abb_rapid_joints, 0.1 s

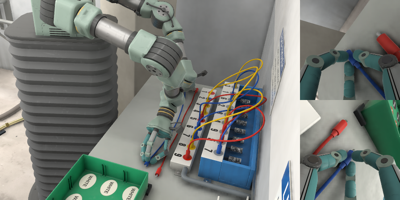R joints 79 29 -138 94 -136 113 33, 342 -388 19, -34 -74 -59, -91 10 40, 12, tips 0 -14 146, 10 6 145, -12 8 146. L joints 75 -10 -138 57 -140 114 1, 518 146 19, 14 80 -59, 80 -44 -41, 11, tips 0 14 146, 10 -6 145, -12 -9 146. Torso joints 461. Base. Camera 317 -1181 730, 2 85 -52, 100 0 4
T_ROB_R: MoveAbsJ [79.1,28.6,-137.8,94.4,-136.3,113.0,32.7], vmax, fine, tool0;
T_ROB_R: g_MoveTo 11.5;
T_ROB_R: Set_thumb [0.0,-14.4,146.2];
T_ROB_R: Set_index [10.3,6.0,145.0];
T_ROB_R: Set_middle [-12.4,8.4,146.3];
T_ROB_L: MoveAbsJ [75.3,-10.1,-138.2,57.3,-139.9,114.1,0.6], vmax, fine, tool0;
T_ROB_L: g_MoveTo 11.1;
T_ROB_L: Set_thumb [0.0,14.5,146.2];
T_ROB_L: Set_index [9.8,-5.8,144.6];
T_ROB_L: Set_middle [-12.0,-8.7,146.4];
Set_torso [461.2];
Set_base [0.0,0.0,0.0];

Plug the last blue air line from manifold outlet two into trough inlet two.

T_ROB_R: MoveAbsJ [81.8,29.5,-138.2,97.6,-135.9,114.3,32.8], vmax, fine, tool0;
T_ROB_R: g_MoveTo 0.0;
T_ROB_R: Set_thumb [0.0,-11.8,145.1];
T_ROB_R: Set_index [10.1,6.0,145.0];
T_ROB_R: Set_middle [-9.3,4.7,144.6];
T_ROB_L: MoveAbsJ [78.4,-8.9,-137.5,62.1,-139.4,115.2,1.7], vmax, fine, tool0;
T_ROB_L: g_MoveTo 0.0;
T_ROB_L: Set_thumb [0.0,12.1,145.2];
T_ROB_L: Set_index [9.7,-5.9,144.5];
T_ROB_L: Set_middle [-9.2,-5.2,144.9];
